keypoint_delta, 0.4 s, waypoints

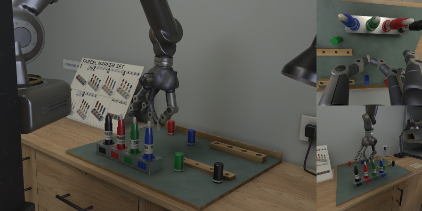R 9 333 1227, -6 100 6, -73 -8 68, 3, tips 0 -15 175, 30 102 173, 0 11 178, -30 101 174. Base. Camera 480, 0 23 97, 100 -2 0

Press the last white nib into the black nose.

R414467519495500503501501497t500516493i500496502m500472486r500493503 B500500500
